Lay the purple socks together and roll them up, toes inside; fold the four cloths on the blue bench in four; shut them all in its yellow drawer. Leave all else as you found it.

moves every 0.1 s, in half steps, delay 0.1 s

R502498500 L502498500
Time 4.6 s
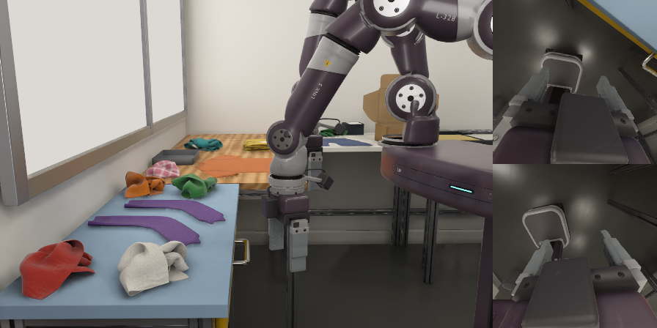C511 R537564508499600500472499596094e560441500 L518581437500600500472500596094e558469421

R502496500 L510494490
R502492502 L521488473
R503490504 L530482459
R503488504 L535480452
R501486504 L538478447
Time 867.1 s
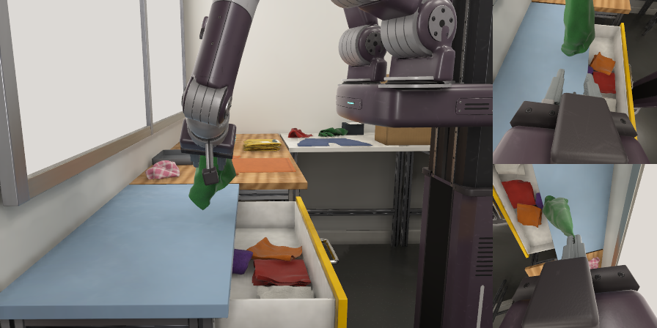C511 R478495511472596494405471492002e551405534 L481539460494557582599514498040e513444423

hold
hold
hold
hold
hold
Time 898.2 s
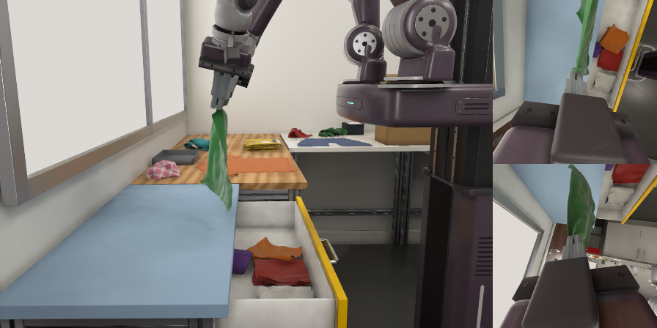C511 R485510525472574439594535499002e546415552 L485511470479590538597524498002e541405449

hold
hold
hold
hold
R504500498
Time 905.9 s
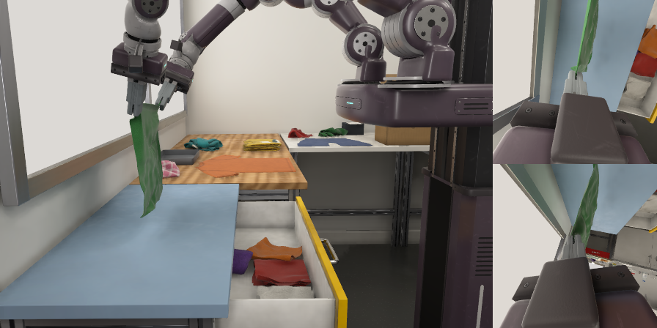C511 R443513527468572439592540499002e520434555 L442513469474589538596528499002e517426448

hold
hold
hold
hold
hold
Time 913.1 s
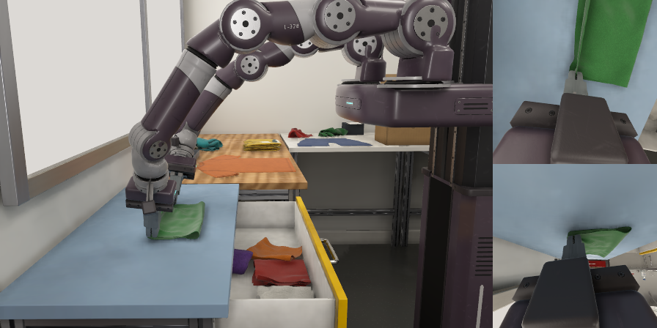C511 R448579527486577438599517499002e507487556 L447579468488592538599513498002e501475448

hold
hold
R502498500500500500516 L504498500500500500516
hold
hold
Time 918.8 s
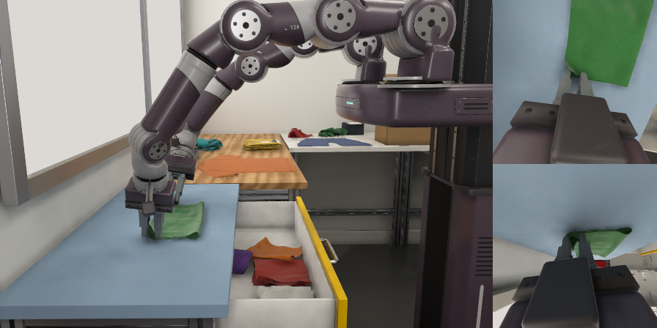C511 R447579527486577438598517499018e507488556 L447579468488592538599514498018e501475447

R480488504502502512500 L478482494500500512500
R480480506502502514500 L482468492500500514500
R488474506504502512500 L492462486500500510500
R494470506506500508500 L504462484502500506500
R504470500510496506500 L514466480
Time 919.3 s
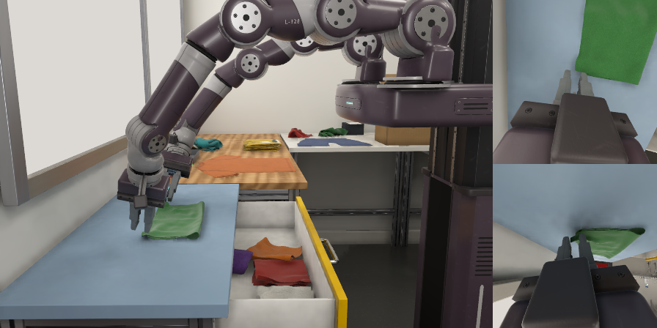C511 R442575528477577441596527498018e507482556 L442573466479590538597523498018e501468445

R510472494514492506500 L518468476502500500500
R514476490518490504500 L522470474504500498500
R518478488520488504500 L524472476504502498500
R520480488520488504500 L522472476
R520480488520488504500 L522470478502500498500
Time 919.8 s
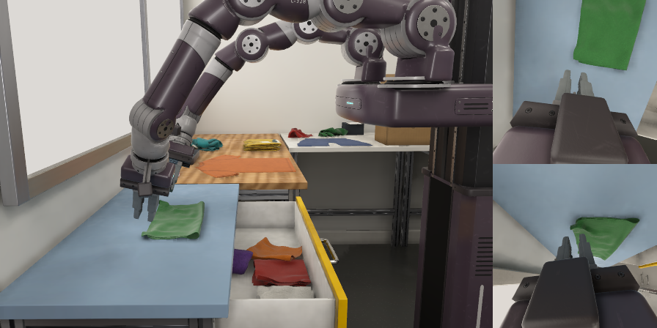C511 R445568526477584451594531510018e508469551 L447565459479589541597523499018e503459440

R522478488522488502500 L524472478504500498500
R522478488522488502500 L524472478504502498500
R520480488520488502500 L522470476504502498500
R520480488518488502500 L522470476
R516484490516490502500 L518478480502500498500
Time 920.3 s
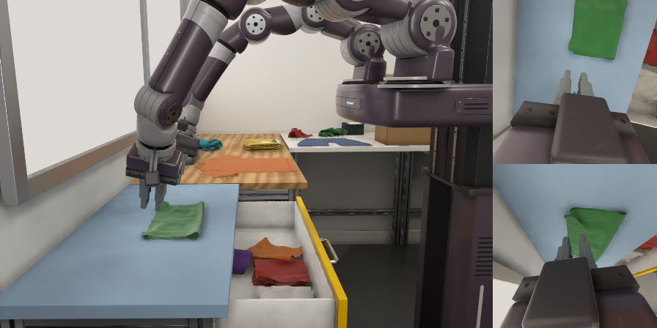C511 R450563523480592466592530527018e510458543 L452558452481588543598522499018e506452435

R512488494512492502500 L512484490
L508492496
hold
hold
hold
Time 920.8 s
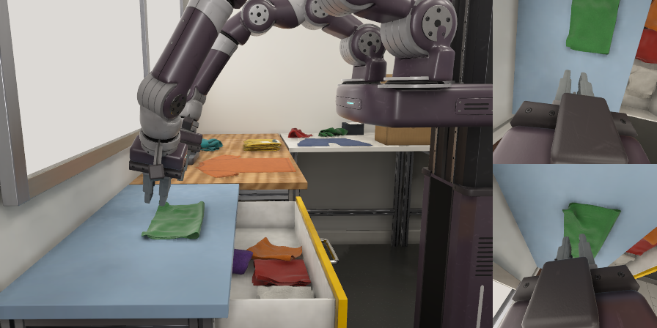C511 R451562521480594471590529533018e510456541 L454555450481588544598521499018e507450433

R504500496504494502540
R506502490510486504540
R506506484514480504535
R506506480516474504500
R506506480518472506500
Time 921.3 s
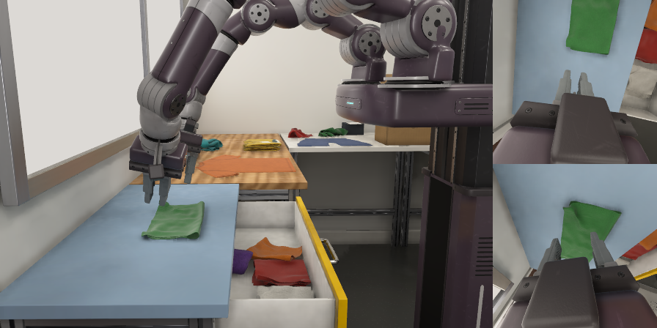C511 R452563519481595477585528545070e510456537 L454555450481588544598521499018e507450433

R506506480518474506500
R508506478518474506500
R506506480518472506500
R506506480518472506500
R506506480516474504500
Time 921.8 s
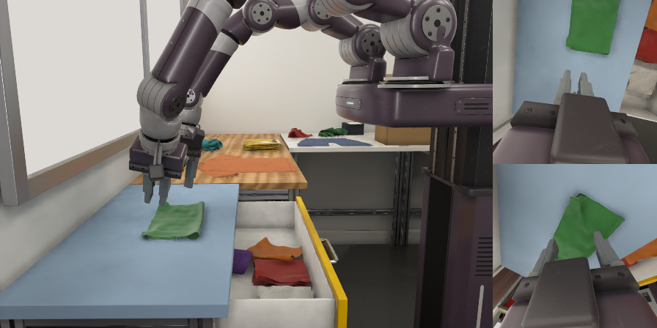C511 R453565513481597487570523568070e510457530 L454555450481588544598521499018e507450434

R506508480516474504500
R506510482514472504500
R506512484510470500500
R504512486508468498500
R504514484508468498500
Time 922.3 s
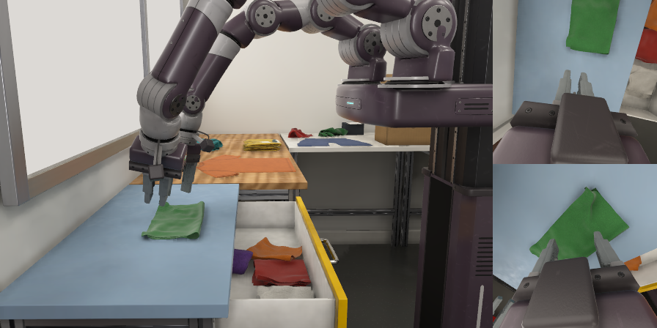C511 R454568507481598496546512588070e511461523 L454555450481588544598521499018e507450434

R504514484506468498500
R504514486506470498500
R506514486508470498500
R504512484506468498500
R504514486506468498500
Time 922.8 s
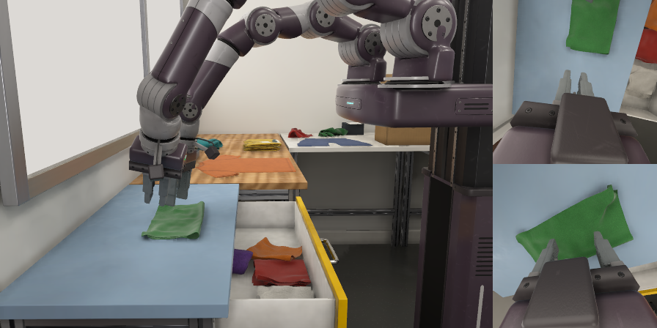C511 R455573502484599498518505598070e510467520 L454555450481588544598521499018e507450434

R504520488506472498500
R502526488506476498500
R502530494504484500500
R504530500
R502516502
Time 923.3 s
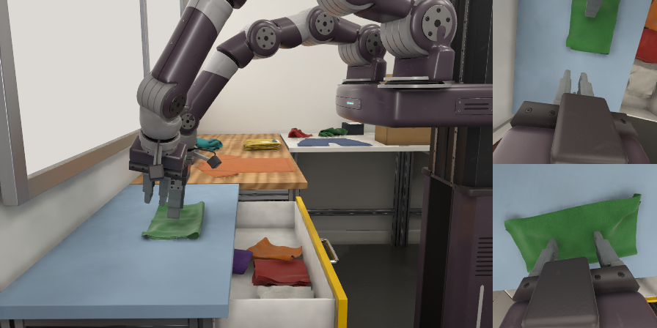C511 R455580499486599500497499600070e510475518 L454555450481588544598521499018e507450434

R502504502
hold
hold
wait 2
R502496504
hold
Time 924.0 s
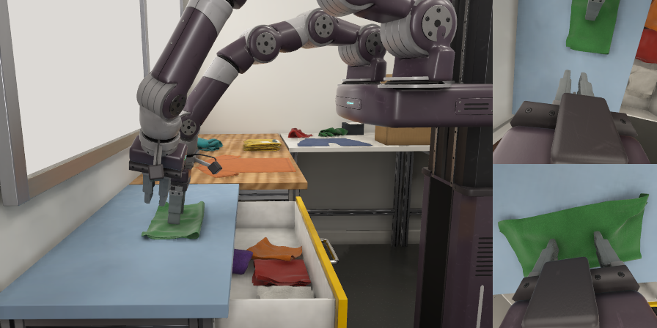C511 R455581500486599500497500600070e510476518 L454555450481588544598521499018e507450433

hold
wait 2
R502502502
R502504502
R502504502
hold
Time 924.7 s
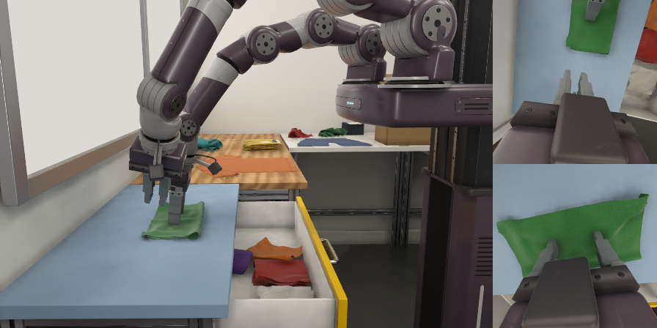C511 R455582500486599500497500600070e510476518 L454555450481588544598521499018e507450433

R502500502
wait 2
R502500502500496500500
R502500504500490500500
R504500504500482500500
R504500506500476500500
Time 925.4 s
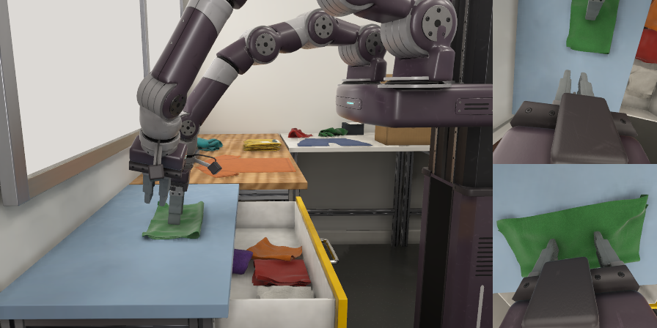C511 R455582500486599499492500600070e510476518 L454555450481588544598521499018e507450433

R502500506500472500500
R502500506500472500500
R504500506500472500500
R504500506500470500500
R502500506500470500500
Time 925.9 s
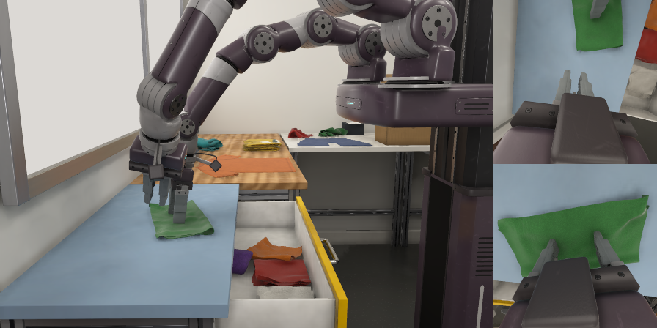C511 R455582501487599495464500593070e509476520 L454555450481588544598521499018e507450433

R502500506498472500500
R502500506498472500500
R502500506500470500500
R502500506500470500500
R502500506500472500500
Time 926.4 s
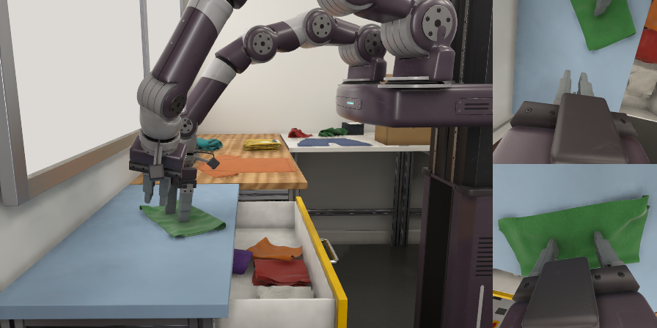C511 R455582502489599492442500582070e509476522 L454555450481588544598521499018e507450433

R502500506498472500500
R502500506498472500500
R504500506500470500500
R504498506500470500500
R502498506498470500500
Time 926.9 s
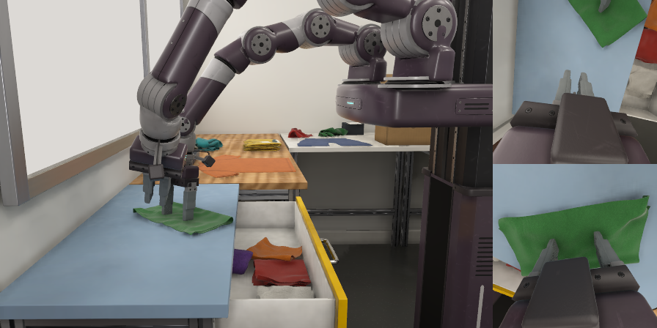C511 R455582503492599489421500561070e508476524 L454555450481588544598521499018e507450434

R500500506498472500500
R502500506500472500500
R504500506500472500500
R502500506498472500500
R502500506498470500500
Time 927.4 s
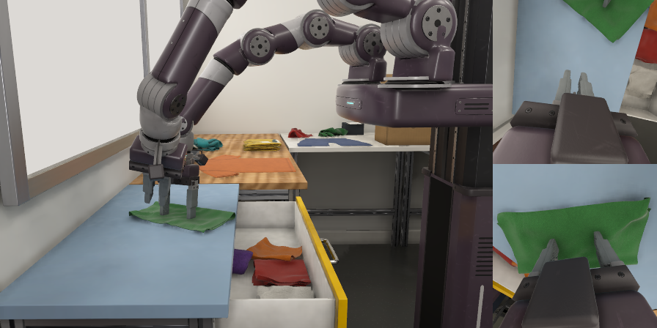C511 R455582504494599487409500540070e508477525 L454555450481588544598521499018e507450433

R502500506500470500500
R502500506500472500500
R504500506500472500500
R504500506500472498500
R502500506498476498500
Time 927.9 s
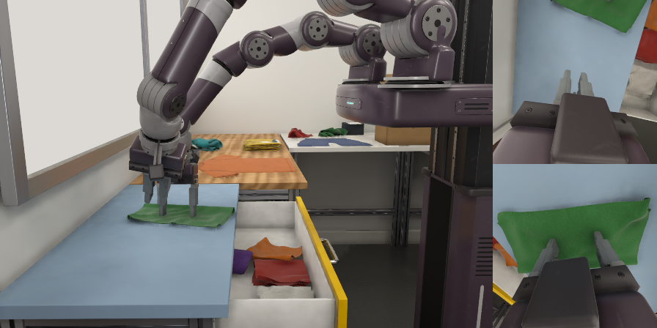C511 R455582506498599487401500511070e507479527 L454555450481588544598521499018e507450433

R504500504498482500500
R504500502500488500500
hold
hold
R502500502
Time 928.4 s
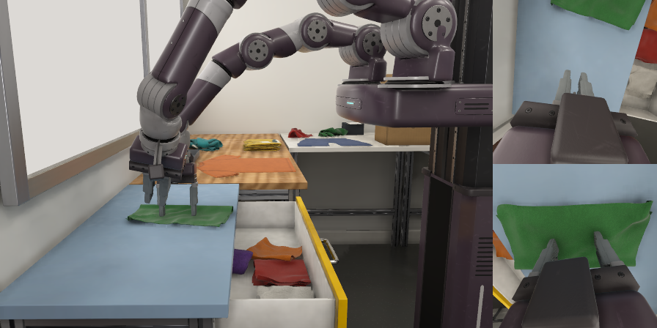C511 R455582506500599486400500502070e507479527 L454555450481588544598521499018e507450434

R502500502500496500500
R500500500500492500500
R500500500498488500500
R500498502498486500500
R500500502500484498500
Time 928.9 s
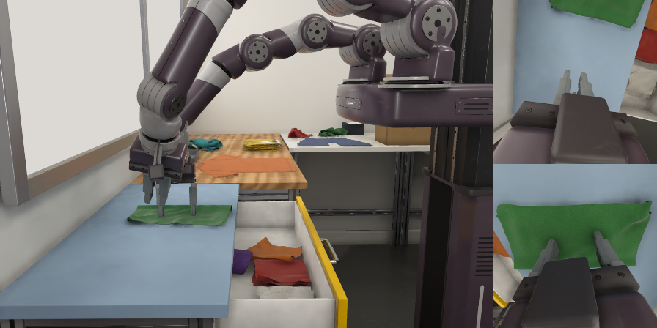C511 R455582506501599486400500493070e507480527 L454555450481588544598521499018e507450433

R498500500500486498500
R500500500500488500500
R502500502500492500500
hold
hold
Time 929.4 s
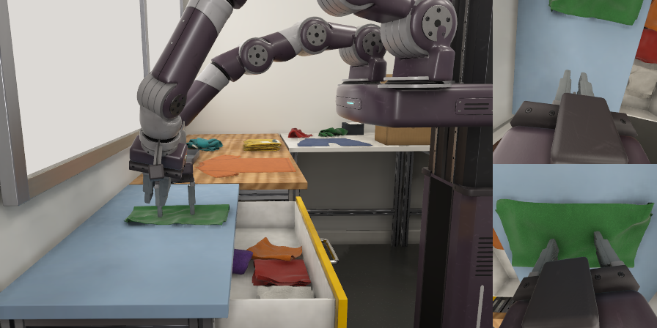C511 R454582507502599486401500484070e507482527 L454555450481588544598521499018e507450433

R504488502498500500494 L510502514496500498516
R506476504498502500500 L523508530492500494500
R512466508498504500494 L533514543488498492500
R524462512498506502500 L539516553484498492500
R534468513498506502494 L539516555482498492500
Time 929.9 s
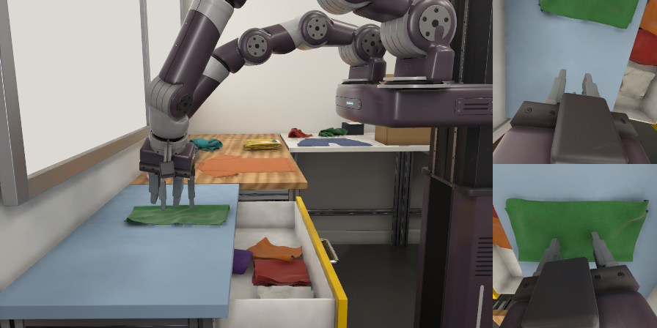C511 R457576508501599485401499487060e507472528 L460558458485592536599516498034e507447442

R540480515498506502500 L541518555484498492500
R542488515498506502494 L539520555484498492500
R544488517498506502500 L539520555484500494500
R546488517498506502494 L537520553486500494500
R546490517498506502500 L537520553488498496500
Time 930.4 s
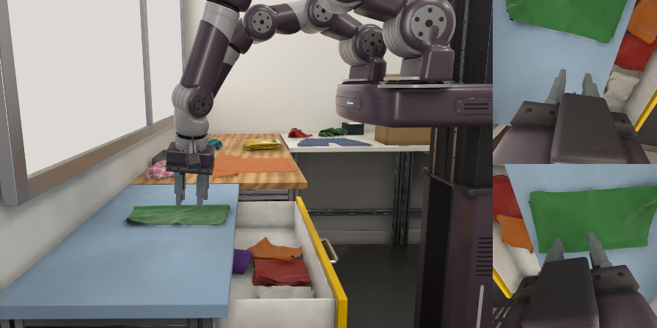C511 R468572512497598483400496493042e511460531 L470564473491597522600510498034e507446457

R546494517498508502494 L535520553488498496500
R544498517498508502500 L535522553486500496500
R544500517500506502494 L535522555486500498500
R544502517500506502500 L535522553488498498500
R536504513 L527516540492498498500
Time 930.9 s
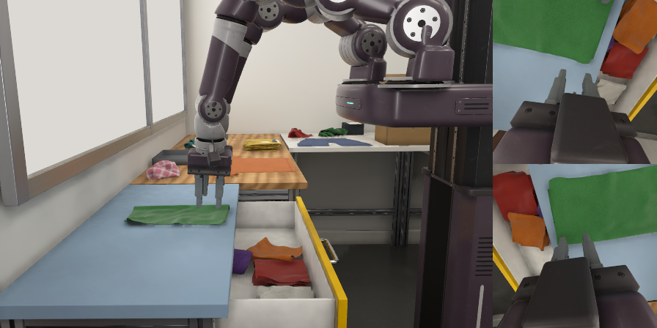C511 R479572517493598482400493499030e516454533 L479571488493599510600507498034e509449474

R524502508500504500500 L518510524496498498500
R514500504 L508504512
R506500500 L502500502500500500500
hold
hold
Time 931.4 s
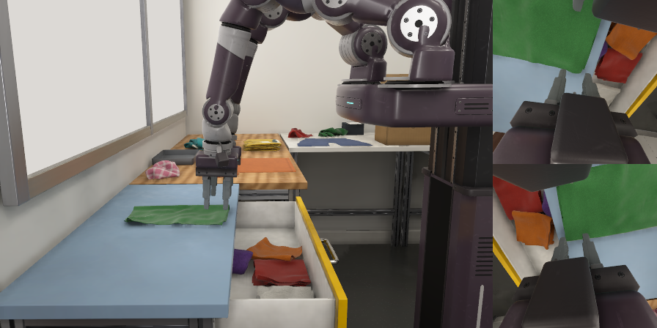C511 R482573518493598482400493501030e517453534 L481572492494600508600506499034e509451478

hold
hold
R502498498 L502498500
hold
R502498498
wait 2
R504504500 L502504502
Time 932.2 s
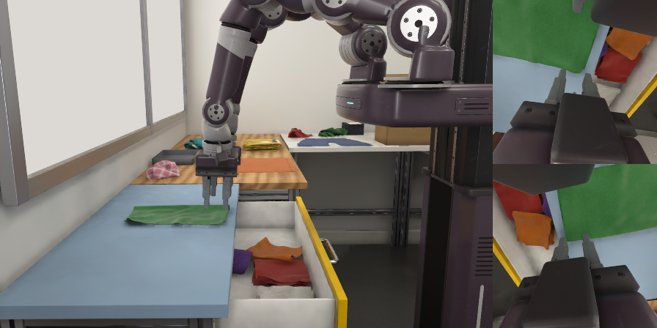C511 R482573517493598482400493501030e517453533 L481572492494600508600506499034e509451478

R504508500500502500500 L504510506500502500500
R506514500500504500500 L504516510
R508516500500504500500 L504518510502502500500
R508518500500504500500 L506518510502504500500
R508518498498504500500 L504518512
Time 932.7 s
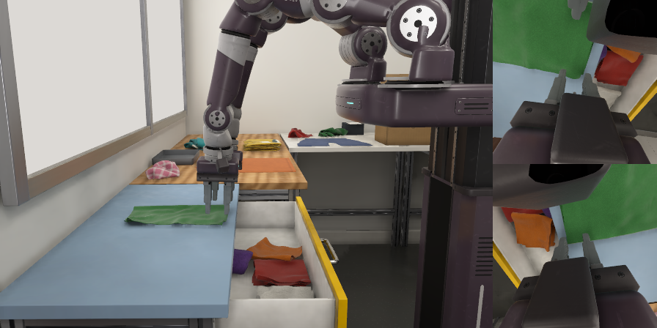C511 R484577517493598482400494504030e517457533 L482577494495599509600506496034e509455479

R508518498498506502500 L504520512500504502500
R506516500 L506520512
R506512500500504500500 L504514510502502500500
R506508500 L504510506502502500500
R504508500
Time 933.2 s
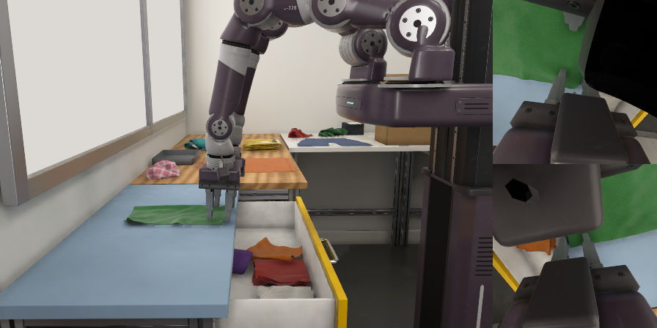C511 R485581517492598482401493508030e517461533 L483582497495599509600506494034e509459482

L500500500
L500498500
hold
R504498500
R504500500 L502500500
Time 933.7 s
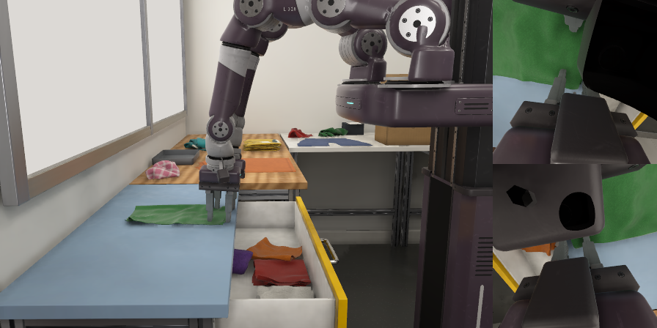C511 R485581517492598482401493508030e517461533 L483582497494599509600506494034e509460482

R502502498 L502504500
R502502498 L502506500
R502502500
hold
hold
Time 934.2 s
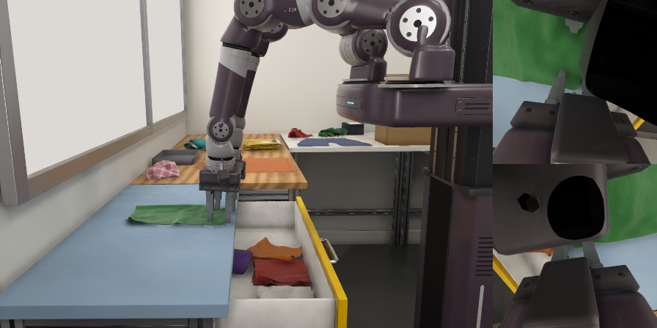C511 R485582517492598482401493508030e517462533 L483582497494599509600506494034e509460482

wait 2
R500500500500500500497 L500504500500500500497
L498504500
R496500500500500502497 L494504500500500500497
R496500500 L494504498
R494500500500500500497 L496502498500500500497
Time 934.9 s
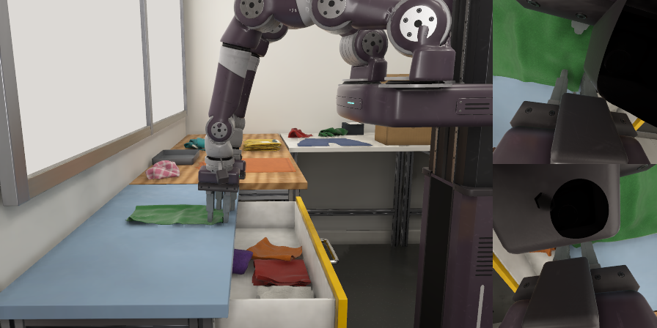C511 R485582517492598481401493508025e517462533 L482582497494599509600506494028e508461482

L496504500
R498500500500500500497 L496504500500500500497
R496502500 L496502500
R498502500500500502497 L498502500500500500497
hold
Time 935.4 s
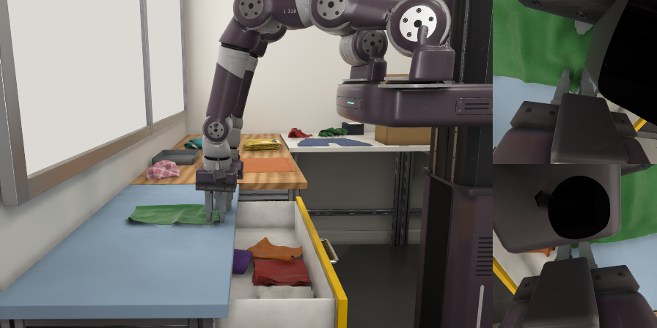C511 R483582517492598481401493508016e516462533 L480582497494599509600507494019e508461481

R500502498500500500497 L500502498502500500497
hold
R502502500500500500497 L502504500500500498497
hold
L504504500500500500497
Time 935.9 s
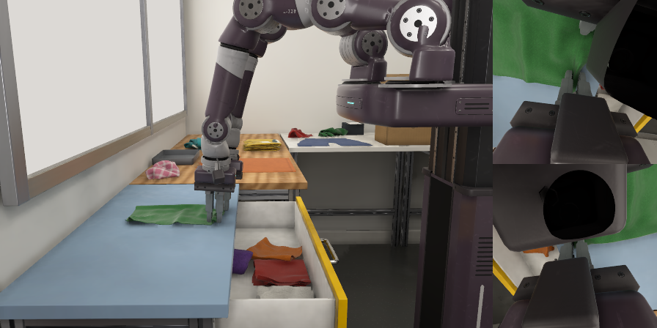C511 R483582517491598482401493508011e516462533 L480582497494599509600506494013e508461481

hold
hold
R502502500500500498497 L504504498500502498496
R502502500500500498504
R502502500500500500504 L502502500
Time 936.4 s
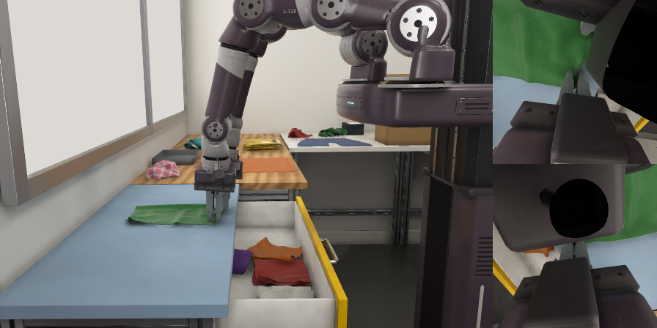C511 R483582517492598482401493508007e516462533 L480582497494599509600507494010e508461481

hold
R500502498500500500504 L502504500500500500497
hold
R502502500500500500504 L502502498500500500497
hold
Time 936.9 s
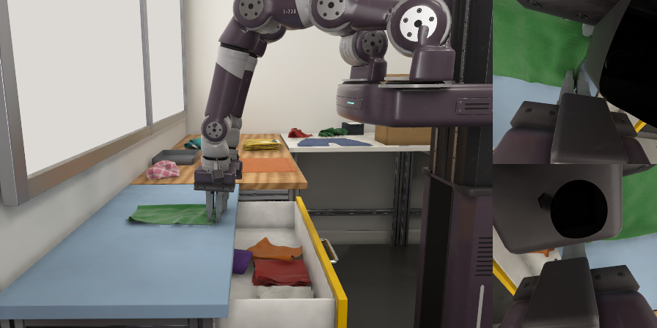C511 R483582517492598481401493508002e516462533 L479582497494599509600507494009e508461481

hold
R502496500 L504496500
R502488500 L502488500
R502478500 L502480500
R504472500 L502474500
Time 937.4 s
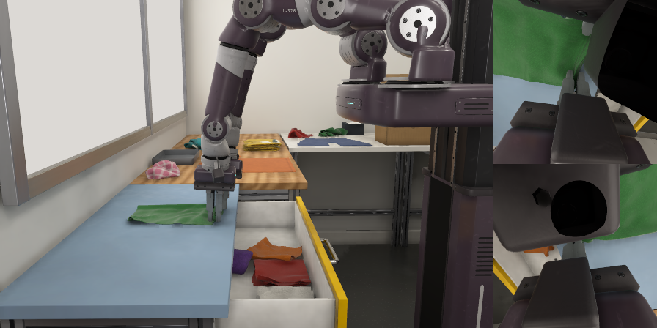C511 R483580517492598482401493508002e516460533 L479581497494599509600507494009e508459481

R504478500 L504478498
R502486498 L502484498
R502492498
hold
L502498500
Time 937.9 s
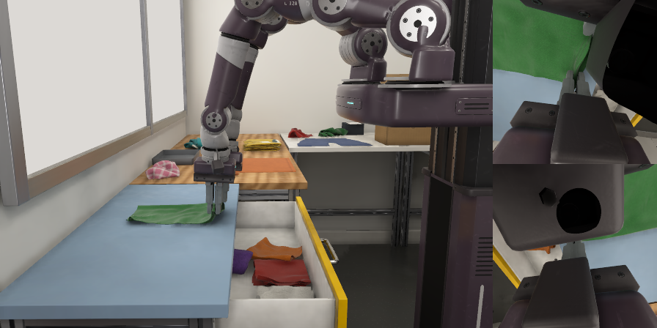C511 R483576517492598482401493508002e517457533 L479577497494599509600507494009e509456481

hold
R502498500500500500490
R502496500 L504496500502500500500
R502492500500498502500 L502492500
R502488500 L502488500502500500500
